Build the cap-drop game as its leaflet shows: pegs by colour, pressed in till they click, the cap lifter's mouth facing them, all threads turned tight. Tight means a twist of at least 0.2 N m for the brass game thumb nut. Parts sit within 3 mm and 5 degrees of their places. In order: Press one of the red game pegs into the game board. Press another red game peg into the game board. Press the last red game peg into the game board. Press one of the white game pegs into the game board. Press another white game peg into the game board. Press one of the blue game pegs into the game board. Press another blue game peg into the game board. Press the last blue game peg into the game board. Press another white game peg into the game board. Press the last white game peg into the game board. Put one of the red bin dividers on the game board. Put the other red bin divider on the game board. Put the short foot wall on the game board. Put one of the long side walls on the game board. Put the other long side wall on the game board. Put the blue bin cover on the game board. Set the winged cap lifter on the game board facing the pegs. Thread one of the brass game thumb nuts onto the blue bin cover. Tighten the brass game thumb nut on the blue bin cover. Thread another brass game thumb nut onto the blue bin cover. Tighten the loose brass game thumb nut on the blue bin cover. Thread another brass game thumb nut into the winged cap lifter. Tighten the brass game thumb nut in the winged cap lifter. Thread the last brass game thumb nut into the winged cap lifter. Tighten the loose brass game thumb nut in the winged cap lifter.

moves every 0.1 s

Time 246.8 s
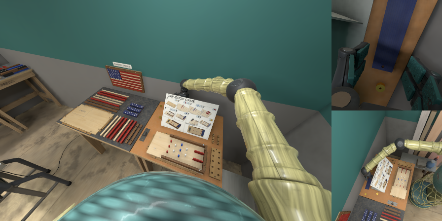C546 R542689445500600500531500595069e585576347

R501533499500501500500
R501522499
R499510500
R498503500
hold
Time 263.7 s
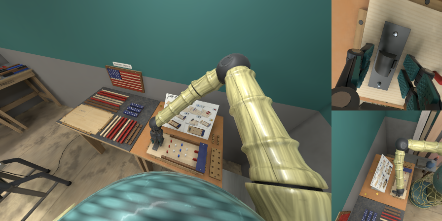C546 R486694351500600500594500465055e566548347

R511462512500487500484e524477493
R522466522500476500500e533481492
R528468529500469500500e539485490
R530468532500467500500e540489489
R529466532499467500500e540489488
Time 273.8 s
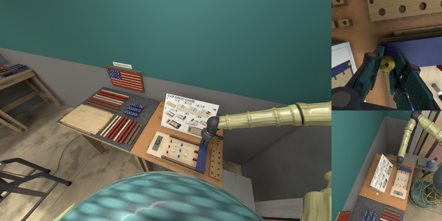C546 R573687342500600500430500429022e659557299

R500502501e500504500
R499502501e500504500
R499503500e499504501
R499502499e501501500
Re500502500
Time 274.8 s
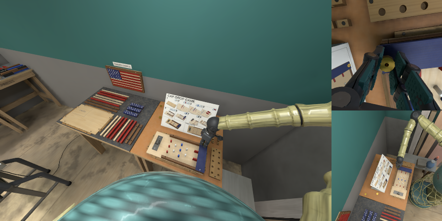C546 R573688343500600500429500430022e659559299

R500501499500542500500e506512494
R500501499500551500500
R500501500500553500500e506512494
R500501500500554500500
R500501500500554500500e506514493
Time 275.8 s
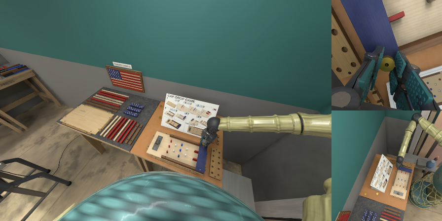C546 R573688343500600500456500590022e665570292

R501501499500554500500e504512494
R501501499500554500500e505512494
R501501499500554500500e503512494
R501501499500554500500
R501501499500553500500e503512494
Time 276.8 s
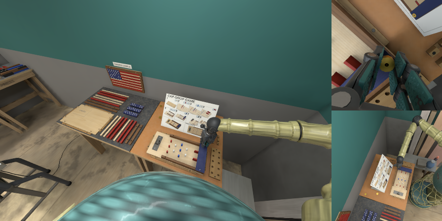C546 R573688342500600500600500503022e668582287

R500501499500554501500e502512494
R500501499500554501500
R500500499500553501500e502511494
R500500499500553500500
R500500499500554500500e502512494
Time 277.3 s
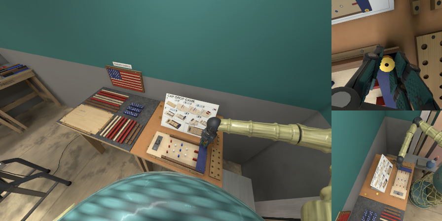C546 R573688342501600500557500418022e669587285

R500500499500554501500
R500499499500553501500e502511493
R500499500500543500512
R500499500500522500500
hold
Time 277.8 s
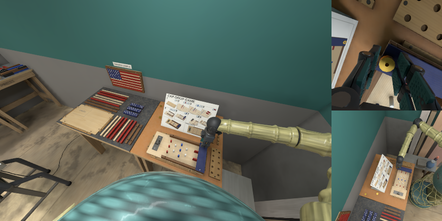C546 R573688343500600500481500402034e669591283

hold
R499500499500490500500
R500500499500470500500e500496501
R500500500500455500500
R499499501500450500500e499492504
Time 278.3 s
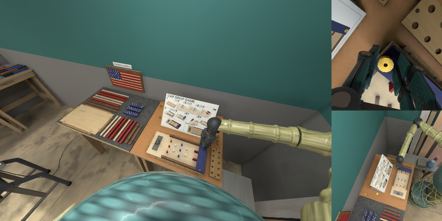C546 R573688342500600500519500402034e669589283

R499499500500449500500
R500499500500448500500e498492504
R500499500500448500500
R499500500500449500500e498491505
R499500500500449499500
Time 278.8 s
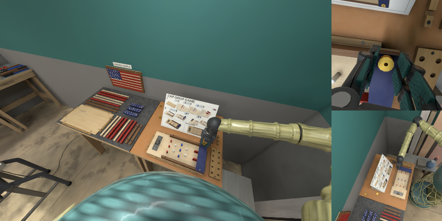C546 R573688343500600500587500451034e669585285

R499500499500449500500e498490505
R500499500500448500500e499491503
R500500500500449500500
R500499501500449500500e497492505
R500500500500449499500
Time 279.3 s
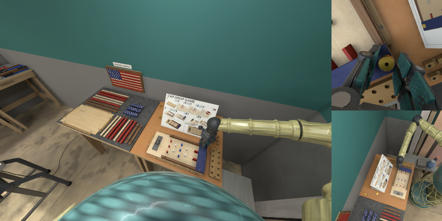C546 R573688343500600500586500551034e667579288

R500499500500448500500e498490504
R499499500500448500500
R499500500500449500500e497492505
R499500500500449500500
R500500500500449500500e498489504
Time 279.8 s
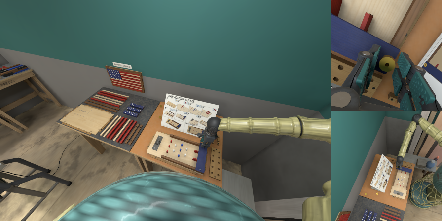C546 R573688342500600500506500600034e666574291

R499499500500449500500e497489505
R499500500500449500500
R499500500500449500500e497489505
R500499500500449500500e497490504
R499499500501449500500e495492505
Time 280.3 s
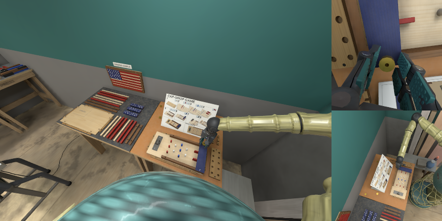C546 R573688343500600500422500563034e664568294

R499499500501448500500
R499500500500448500500e495489506
R499500500500449499500e494490507
R499500500500449500500e495489506
R499499500500451500500e495491505
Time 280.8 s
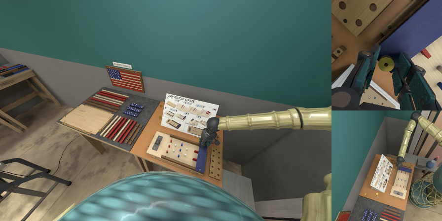C546 R573688343500600500404500472034e661562297

R500499500500466500500
R500500499500486500500
hold
R499500500
hold
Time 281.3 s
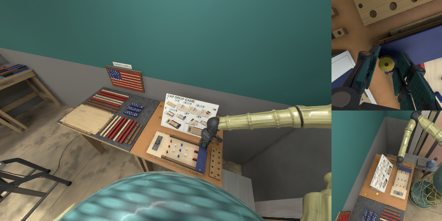C546 R573688343500600500417500444034e660560298

hold
R500500500500500500466
hold
hold
hold
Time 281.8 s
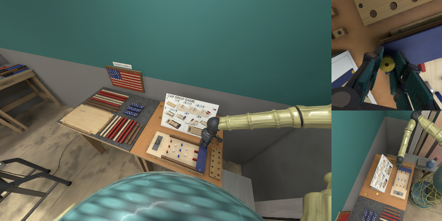C546 R573688343500600500417500444023e660560298

R499499500500508499500
R499499500500528500500e503506497
R500500500500544500500e506511494
R500500500500551500500
R500500500500551500500e504511495
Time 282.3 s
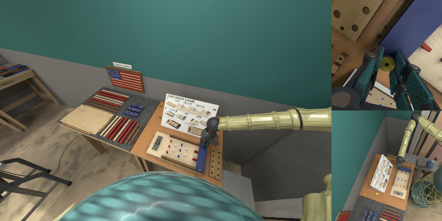C546 R573688343500600500400500506022e662564296

R500500500500551500500e506512493
R500499499500552500500e507512492
R500500499500552500500
R500500500500551500500e505511494
R500500500500551500500
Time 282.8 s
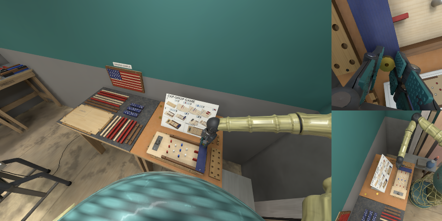C546 R573689343500600500448500586022e664570293

R501500499500551500500e506512492
R501500499500551500500
R501500499500552500500e505511494
R501500499500552500500
R501500499500551500500e504512493
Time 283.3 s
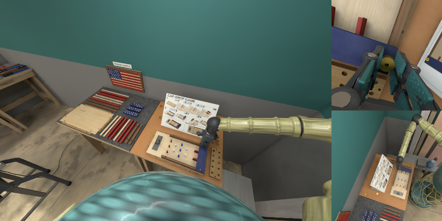C546 R573688343500600500540500591022e666575290

R501500499500551500500
R501500499500552500500e504512493
R501500499500552500500
R501500499500552500500e503511494
R501500499500551500500
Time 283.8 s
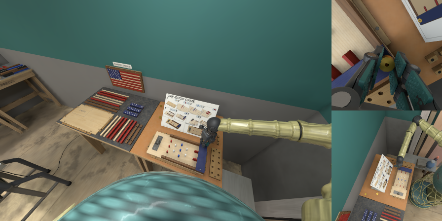C546 R573688342500600500598500519022e668581287

R501500499500551500500e504510493
R501500499500551500500
R501500499500552500500e503509494
R501500499500552500500
R501500499500551500500e502511494
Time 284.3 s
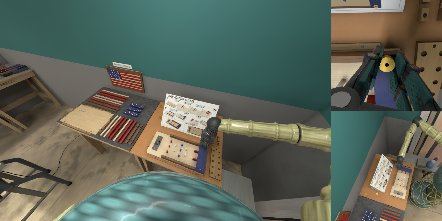C546 R573688342500600500572500431022e669586285

R501500499500551500500
R501500499500552500500e502511494
R500500500500552500500
R501500499500551500511e502510494
R500500500500536500500
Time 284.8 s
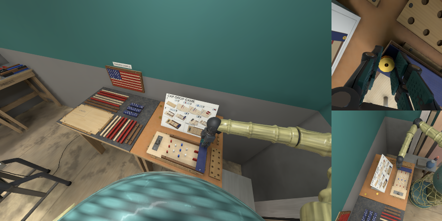C546 R573688342500600500487500401033e669591283

R500500500500515500500
hold
R499499500500499500500
R499499499500484500500
R499500499500464500500e499494503
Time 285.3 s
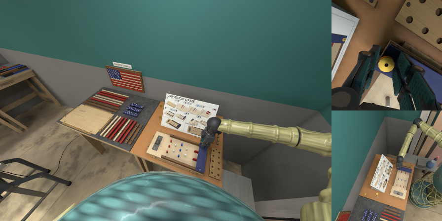C546 R573688342500600500497500400033e669591283

R499500500500452500500
R499499501500449500500e499492504
R500499500500448500500
R500500499500448500500e500491503
R500500500500449500500
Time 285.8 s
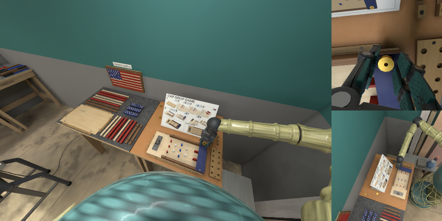C546 R573688342500600500580500440033e669586285

R499500500500449500500e499491504
R499499500500449500500
R500499499500449500500e499491503
R500499500500449500500
R500500500500448500500e498492504
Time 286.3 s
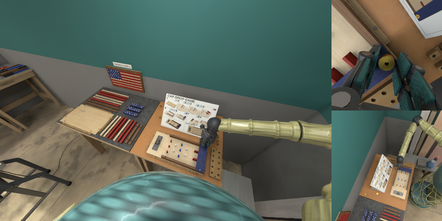C546 R573688342500600500595500531033e668581287

R499499501500448500500
R500500500500449499500e498490505
R500499501501449500500
R500500499500449500500e498490504
R499499500500449500500e497491505
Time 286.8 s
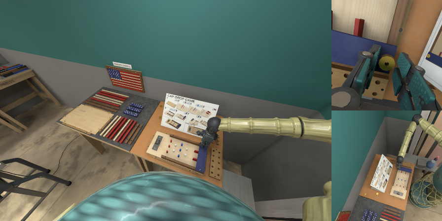C546 R573688342500600500529500596034e667575290

R498500500500449500500
R499499501500449500500e497490505
R499500500500449499500
R500500500500449499500e496490506
R499499500500449500500
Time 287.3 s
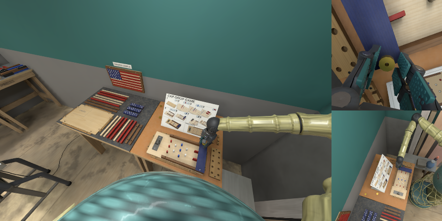C546 R573688343501600500439501579034e664570293

R500500499500448500500e497489504
R499499501500449500500e496491505
R499500500500449500500
R499499500500449500500e496489505
R499499500500449500500
